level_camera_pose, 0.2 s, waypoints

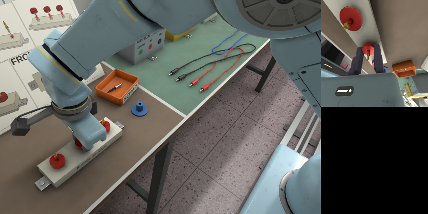R -127 444 316, -1 100 -1, -70 0 71, 25. Camera 490, 8 72 69, 99 -11 0
R468611329499600499430500571025

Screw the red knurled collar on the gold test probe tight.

R469611329500600499451500587009
